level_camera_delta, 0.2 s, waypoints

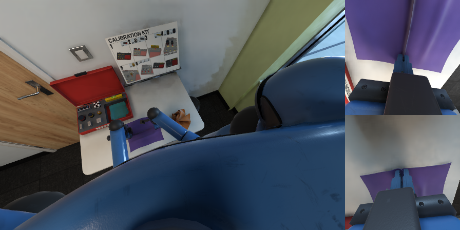R -110 850 288, 0 100 0, 36 0 -93, 8. L -310 850 212, 0 100 0, 35 0 -94, 3. Base. Head -22 66. Camera 864, 0 91 41, 100 0 0

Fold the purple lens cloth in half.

R500490501500500500499 L499490501500500500502 B500500500
